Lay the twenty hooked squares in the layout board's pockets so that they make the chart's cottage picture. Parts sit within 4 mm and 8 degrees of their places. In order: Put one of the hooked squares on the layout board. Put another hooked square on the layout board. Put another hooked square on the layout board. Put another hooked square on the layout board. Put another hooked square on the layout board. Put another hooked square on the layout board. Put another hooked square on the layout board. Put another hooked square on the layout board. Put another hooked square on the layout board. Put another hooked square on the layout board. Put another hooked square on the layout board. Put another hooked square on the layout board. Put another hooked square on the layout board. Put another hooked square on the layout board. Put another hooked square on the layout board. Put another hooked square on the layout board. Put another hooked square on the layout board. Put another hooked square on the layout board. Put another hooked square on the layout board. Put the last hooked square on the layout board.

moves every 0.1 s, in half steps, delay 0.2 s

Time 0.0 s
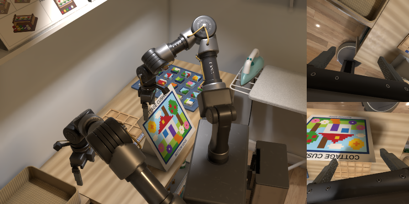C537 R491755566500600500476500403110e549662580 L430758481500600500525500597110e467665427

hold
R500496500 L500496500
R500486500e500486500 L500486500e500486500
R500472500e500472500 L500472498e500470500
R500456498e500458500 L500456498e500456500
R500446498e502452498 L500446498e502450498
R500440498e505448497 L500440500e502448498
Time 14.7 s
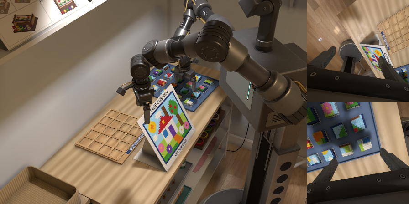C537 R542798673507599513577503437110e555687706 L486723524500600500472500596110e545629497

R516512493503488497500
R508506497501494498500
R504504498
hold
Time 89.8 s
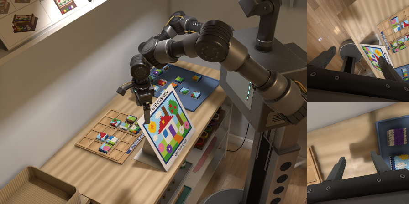C537 R469811691470594519554500584065e535707696 L486723524500600500472500596110e545629497

R561508626498502496500
R556510616
R549512600498502499500
R540512585
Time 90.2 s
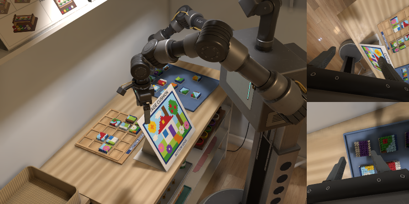C537 R481812717473595518555500583065e544702701 L486723524500600500472500596110e545629497

R529514559
R519516540501502498500
R510512519
hold
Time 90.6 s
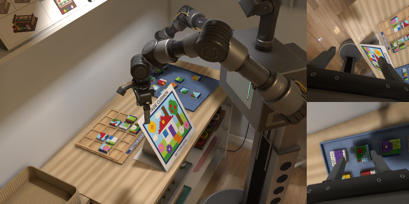C537 R489815734474595517556501583065e546703702 L486723524500600500472500596110e545629497

hold
hold
hold
R498512499
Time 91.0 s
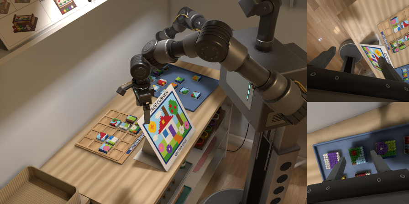C537 R490817736475595518557500582065e545704702 L486723524500600500472500596110e545629497

R498526499
R500534497
R500528500
R500522500
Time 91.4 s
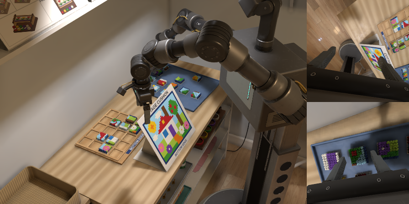C537 R490820736474595518557500582065e544706701 L486723524500600500472500596110e545629497

R500514500500500500460
R501506498500500500460
R501502498500500500460
R502500501500500500460
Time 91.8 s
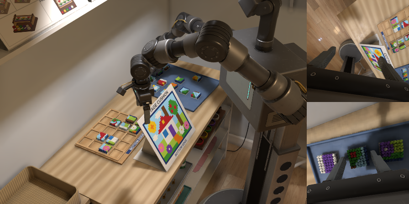C537 R490824736475595517557500582064e543710699 L486723524500600500472500596110e545629497

R502500501500500500490
R502500501500500500490
R500498500500500500490
R500492500
R500484500
R501468498
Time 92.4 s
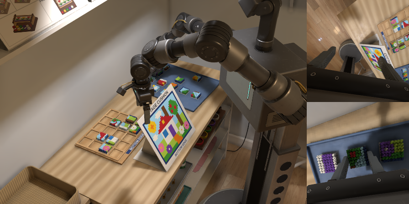C537 R490824736475595517557500582049e543711699 L486723524500600500472500596110e545629497

R500456494
R492454482
R483464462500498500500
R471476436
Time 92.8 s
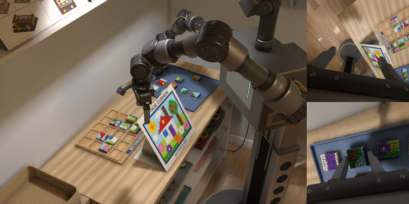C537 R490819736474595518557500582049e544706701 L486723524500600500472500596110e545629497

R464480416500498500500
R454486394498496499500
R450488380
R446492372500496500500e465512483
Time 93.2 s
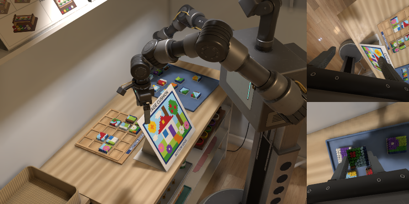C537 R485813725474595517556500583049e545702702 L486723524500600500472500596110e545629497

R445492371500496500500
R442494371500496500500
R445498371
R445500374500496500500
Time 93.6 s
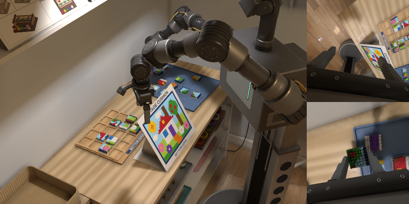C537 R475811702474595517554500584049e539703699 L486723524500600500472500596110e545629497

R445500371
R445502371500496500500
R446504372500496500500
R447506378
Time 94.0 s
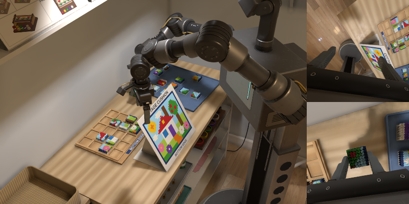C537 R464811677473595516552500586049e528710691 L486723524500600500472500596110e545629497

R450508386500498500500e433524427
R458510401500498500500
R466512420
R476514442500498500500
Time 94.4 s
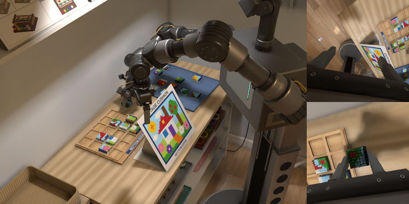C537 R454812653473595515550500587049e515717678 L486723524500600500472500596110e545629497

R483514462
R493510481
hold
R501500498
